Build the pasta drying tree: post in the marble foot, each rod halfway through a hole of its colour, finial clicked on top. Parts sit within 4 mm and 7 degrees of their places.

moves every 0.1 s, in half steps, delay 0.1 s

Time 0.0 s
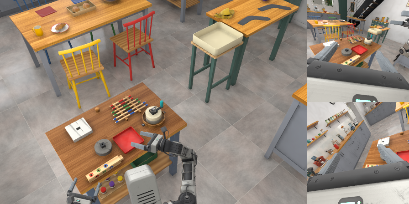C548 R471791454406507534534540585110e545850460 L412811404517508598598510482110e378875346

hold
R500496500 L500496500
R500484500e500484500 L500484500e500484500
R500468500e500468500 L500468500e501470498
R500454500e500456500 L500456500e500456500
R500448500e497448501 L500448500e495446504
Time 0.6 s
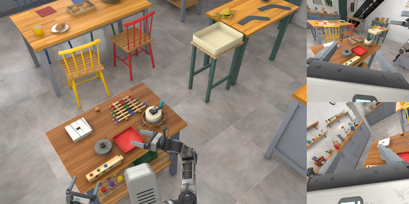C548 R471786454406507534534540585110e545847460 L412806404517508598598510482110e377871346

R500452500e497452501 L500450500e496448502
R501454498e500456500 L500454500e498454499
R500456500e500456500 L500458500e500458500
R500460500e500460500 L500460500e500460500
R500462500e500462500 L500460500e500462500
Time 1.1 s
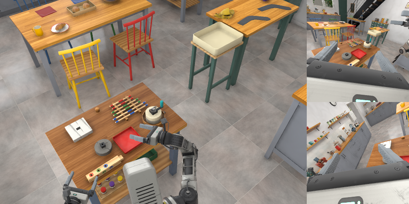C548 R471773454406507534534540585110e545834460 L412794404517508598598510482110e377858346

R500460500e500460500 L500458500e500460500
R500460500e503460499 L500460500e501462498
R500468500e504468498 L500470500e506472497
R500484500e504484498 L500484500e506486497
hold
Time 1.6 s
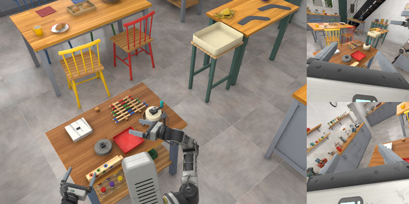C548 R471764454406507534534540585110e545824460 L412785404517508598598510482110e377848346

L500500500
hold
hold
hold
B504500500
B515500500
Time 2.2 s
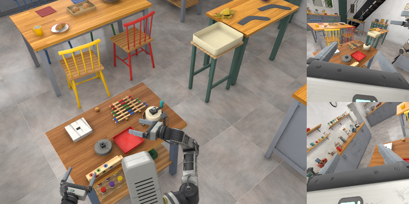C548 R471763454406507534534540585110e545823460 L412784404517508598598510482110e378847346

B529500500
B542500500
B552500500
B559500500
B563500500
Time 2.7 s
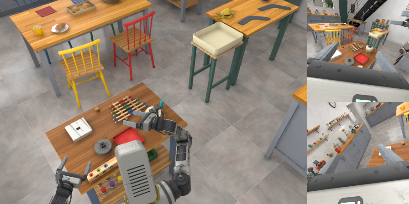C548 R461763471406507534534540585110e537823474 L402784421517508598598510482110e369847360

B564500500
B561500500
B555500500
B546500500
B535500500
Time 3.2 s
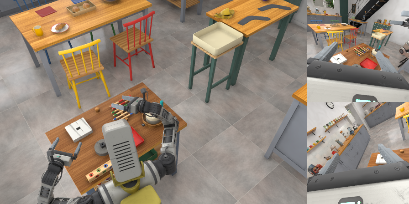C548 R444763498406507534534540585110e520823502 L385784449517508598598510482110e352847388

B523500500
hold
hold
hold
hold
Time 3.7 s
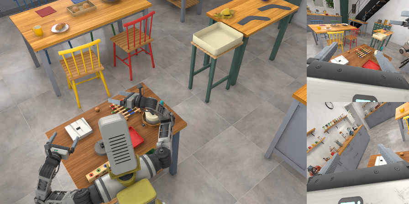C548 R440763505406507534534540585110e514823511 L381784455517508598598510482110e347847397

hold
hold
hold
L494504503496496495460
L490510506492492491460
L483514509487488483466
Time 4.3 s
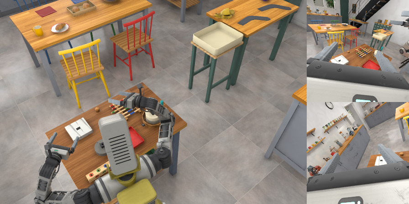C548 R440763505406507534534540585110e514823511 L380784455516509598598508483096e347847397

L479518513483484477500
L475522516483482474500
L473524515481482473500
L474524513481482473500
L476526514482482471500
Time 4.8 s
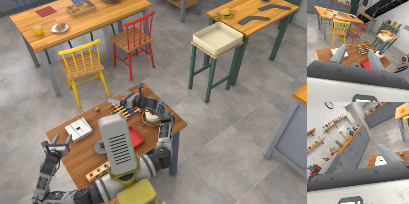C548 R440763505406507534534540585110e514823511 L375789459506521598599487497062e345844395

L478528515482484471500
L479528513482484471500e489484480
L480528511482482471500e488482477
L482530508482482471500e494486487
L485534510482482471500e492486482
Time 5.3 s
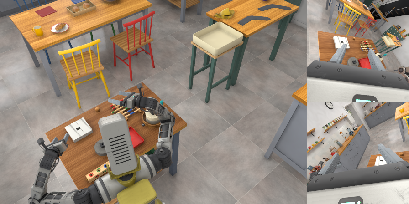C548 R440763505406507534534540585110e514823511 L369796462499536593592464515062e343841392

L488538509482482471500e491486479
L490538506482484471500e494488483
L493538505482484471500e493486480
L495540504483482470500e495490484
L498542503483482470500
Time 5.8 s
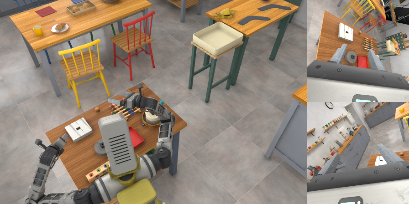C548 R440763505406507534534540585110e514823511 L366807464496553585574444538062e341837388

L501544503483484470500
L502546504483484470500
L505550503485484471500e500506484
L509552500485484471500e499502477
L513552498483484470500e502508485
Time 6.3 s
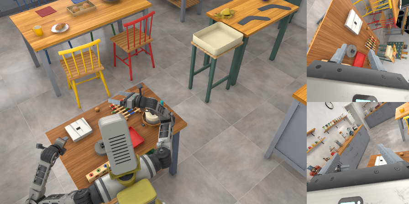C548 R440763505406507534534540585110e514823511 L366819465501566575549434557062e341839386

L515554497483482470500
L518554496480482470500
L521552496479484472500
L524552495481484473500
L524550495482484471500
